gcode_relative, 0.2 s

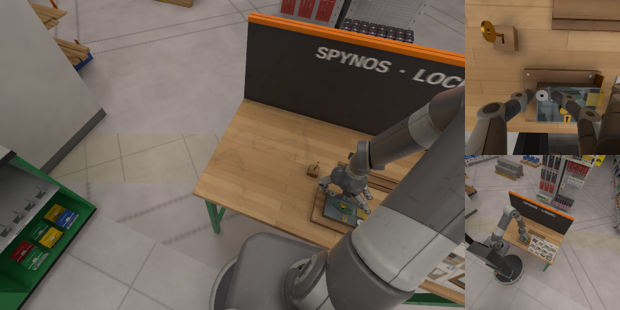R 446 -105 927, 0 0 -100, -12 -99 0, 33, tips 0 -29 176, 30 125 157, 0 27 178, -30 124 157. Base. Head 17 58. Camera 6 176 1736, 51 16 -84, 29 -96 0

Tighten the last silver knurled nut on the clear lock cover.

G91 G1 X1.1 Y0.4 Z-0.1 A-0.1 B0.0 C23.2 S32.5
